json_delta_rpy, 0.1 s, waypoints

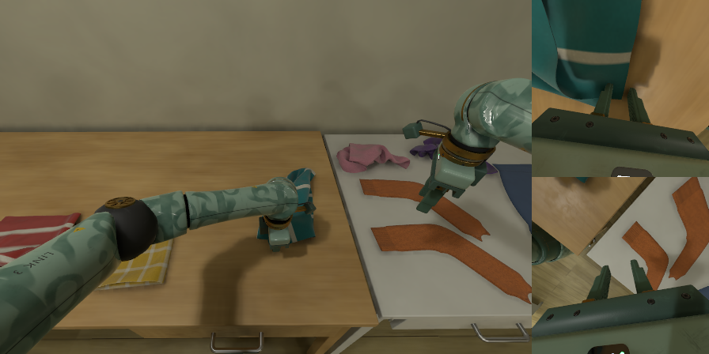R 447 -335 1032, 1 0 -100, 86 -51 1, 36. L 470 -27 814, 5 1 -100, -99 -9 -5, 27. Base. Head 0 45. Camera 135 0 1409, 71 0 -71, 0 -100 0

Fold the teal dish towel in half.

{"right": {"position": {"x": 0.9, "y": -0.6, "z": 0.1}, "rotation": {"roll": 0.0, "pitch": 0.1, "yaw": 0.0}}, "left": {"position": {"x": 3.1, "y": 0.8, "z": -5.4}, "rotation": {"roll": 0.0, "pitch": 0.7, "yaw": 0.4}, "grip": 0.10}, "base": {"forward": 0.1, "left": -0.1, "turn_left": 0.0}, "head": {"pan": -1.0, "tilt": 0.3}}
